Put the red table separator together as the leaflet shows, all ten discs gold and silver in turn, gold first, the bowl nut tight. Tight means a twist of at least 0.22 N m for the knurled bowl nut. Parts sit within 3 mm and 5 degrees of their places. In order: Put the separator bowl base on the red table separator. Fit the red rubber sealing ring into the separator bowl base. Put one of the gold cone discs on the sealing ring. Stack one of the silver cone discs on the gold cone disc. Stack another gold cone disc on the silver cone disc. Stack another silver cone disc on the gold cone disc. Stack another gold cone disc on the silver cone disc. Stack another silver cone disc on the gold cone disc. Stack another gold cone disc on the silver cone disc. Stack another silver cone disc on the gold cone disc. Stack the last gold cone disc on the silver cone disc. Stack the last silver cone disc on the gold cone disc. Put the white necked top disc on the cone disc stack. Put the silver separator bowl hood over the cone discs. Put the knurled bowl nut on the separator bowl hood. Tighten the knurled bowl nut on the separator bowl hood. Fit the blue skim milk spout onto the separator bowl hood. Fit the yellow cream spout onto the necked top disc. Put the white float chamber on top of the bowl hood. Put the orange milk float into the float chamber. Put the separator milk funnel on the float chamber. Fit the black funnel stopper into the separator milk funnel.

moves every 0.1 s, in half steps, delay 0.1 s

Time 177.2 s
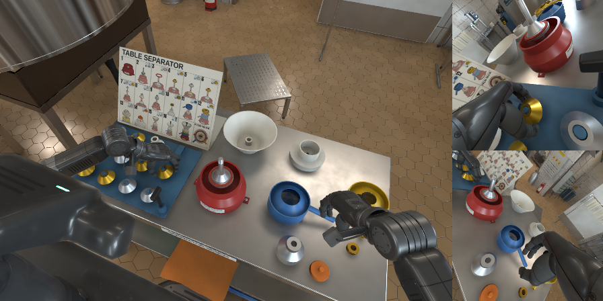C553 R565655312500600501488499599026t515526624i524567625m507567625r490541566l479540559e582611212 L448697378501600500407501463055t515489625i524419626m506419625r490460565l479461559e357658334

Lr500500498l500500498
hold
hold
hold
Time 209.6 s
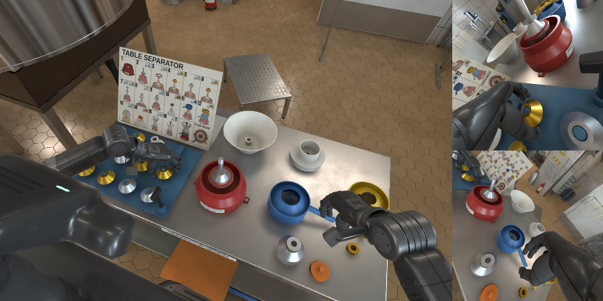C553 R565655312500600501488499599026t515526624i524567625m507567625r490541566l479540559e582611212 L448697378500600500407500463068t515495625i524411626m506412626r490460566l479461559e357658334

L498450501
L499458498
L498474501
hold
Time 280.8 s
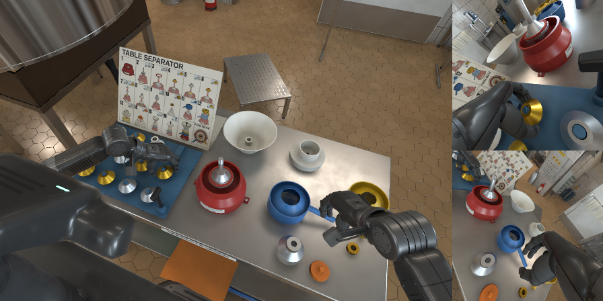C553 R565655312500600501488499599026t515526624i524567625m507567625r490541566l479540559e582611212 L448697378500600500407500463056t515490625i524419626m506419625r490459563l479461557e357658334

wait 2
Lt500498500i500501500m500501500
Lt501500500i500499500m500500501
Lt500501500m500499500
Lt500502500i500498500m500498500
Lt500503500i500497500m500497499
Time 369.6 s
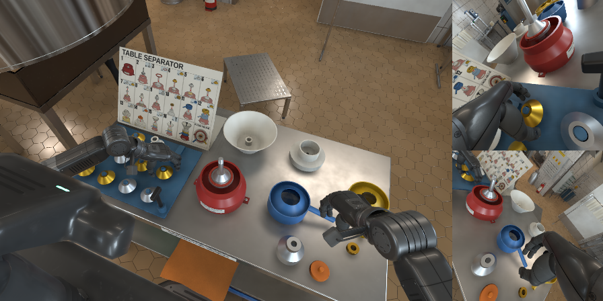C553 R565655312500600501488499599026t515526624i524567625m507567625r490541566l479540559e582611212 L448697378500600499407500462069t515495624i524412625m506412625r490460567l479461559e358658334

L497458499
L500450500
L500458500
L500474500
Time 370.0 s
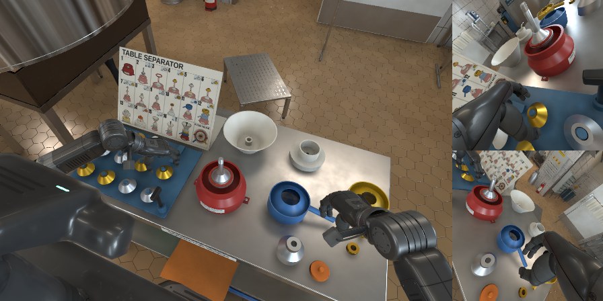C553 R565655312500600501488499599026t515526624i524567625m507567625r490541566l479540559e582611212 L448689378500600499407500462069t515495624i524412625m506412625r490460567l479461559e357656335

L498490501
hold
hold
L499512498
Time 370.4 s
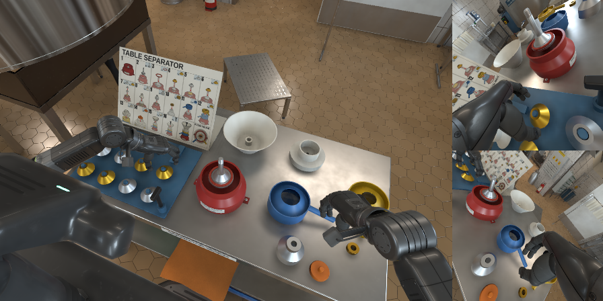C553 R565655312500600501488499599026t515526624i524567625m507567625r490541566l479540559e582611212 L448687378500600499407500462069t515495624i524412625m506412625r490460567l479461559e357655336

L499526498
L499534498503502501500
L498536501
L498532501
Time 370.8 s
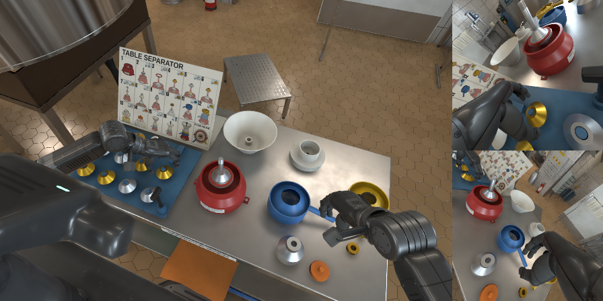C553 R565655312500600501488499599026t515526624i524567625m507567625r490541566l479540559e582611212 L448692378500600500407500463069t515495624i524412625m506412625r490460567l479461559e357656335

L500526500
L500514500
hold
hold
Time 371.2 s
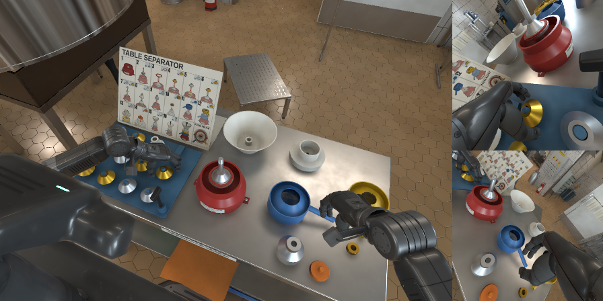C553 R565655312500600501488499599026t515526624i524567625m507567625r490541566l479540559e582611212 L448697378500600500407500463069t515495624i524412625m506412625r490460567l479461559e358658334

Lt500497500i500502500m500503500
L497498499t500495500i500505500m500505500
Lt500495500m500505500
Lt500495500i500505500m500504500
Lt500498500i500501500m500501500r500500499
Lt500497500i500501500m500501500r500500498l500500499
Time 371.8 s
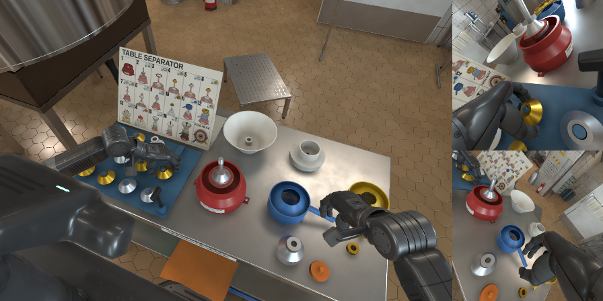C553 R565655312500600501488499599026t515526624i524567625m507567625r490541566l479540559e582611212 L448697378500600500407500463059t515491624i524416625m506417625r490460567l479461559e357658334

Li500501500m500502500r500500497l500500498
Lt500498500
Lm500501500r500500501l501500502
Ll501500502
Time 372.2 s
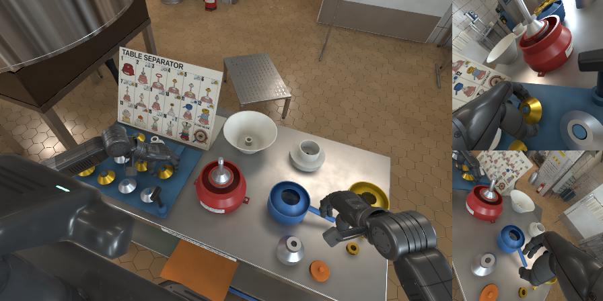C553 R565655312500600501488499599026t515526624i524567625m507567625r490541566l479540559e582611212 L448697378500600500407500463054t515488624i524418625m506419625r490460564l478461557e357658334

Lr500500502
hold
hold
Lt500506500i500495500m500494500
Lt500508500i500493500m500492500
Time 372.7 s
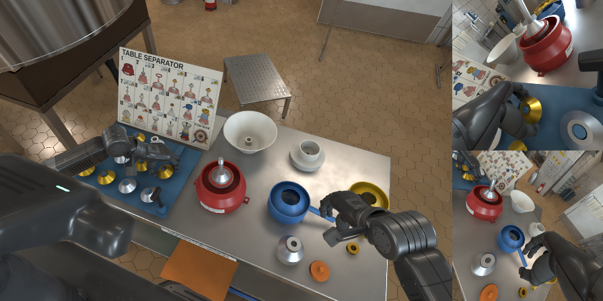C553 R565655312500600501488499599026t515526624i524567625m507567625r490541566l479540559e582611212 L448697378500600500407500463054t515488624i524418625m506419625r490460566l479461559e357658334

hold
Lt500503500
hold
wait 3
L500478500
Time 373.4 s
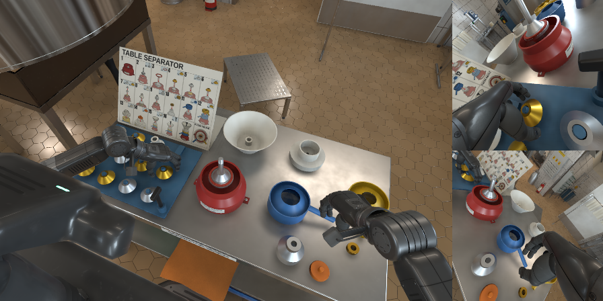C553 R565655312500600501488499599026t515526624i524567625m507567625r490541566l479540559e582611212 L448697378500600500407500463069t515495624i524412625m506411625r490460566l479461559e357658334

L500458500
L498450501
L498458501
L498474501
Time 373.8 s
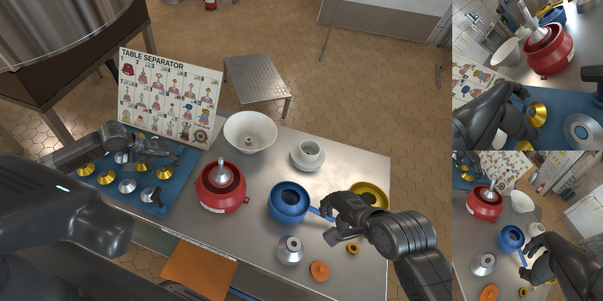C553 R565655312500600501488499599026t515526624i524567625m507567625r490541566l479540559e582611212 L448692378500600501407500463069t515495624i524412625m506411625r490460566l479461559e357656335

L500490500
hold
hold
L498512501
